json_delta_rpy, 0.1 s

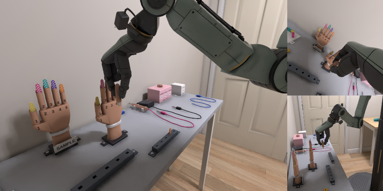R 265 602 223, 2 2 -100, 80 60 2, 2, tips 20 41 148, 21 71 150, 9 54 76, -13 52 67. Base. Camera -157 622 349, 92 -21 -32, -23 -97 -2

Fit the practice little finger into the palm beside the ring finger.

{"arm": {"position": {"x": 17.5, "y": -12.5, "z": 3.2}, "grip": 0.00}}
